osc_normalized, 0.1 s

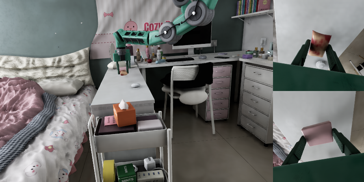R 416 -377 807, 0 0 -100, -100 0 0, 83. L 422 -181 799, 0 0 -100, -99 -12 0, 50. Base. Camera 412 1095 1033, -5 -96 -28, -99 8 -7

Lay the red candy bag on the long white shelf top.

[0.010, -0.055, -0.060, 0.000, 0.000, 0.000, -0.48, 0.004, -0.049, -0.056, -0.001, 0.000, -0.025, 0.10, 0.001, -0.002, 0.000]
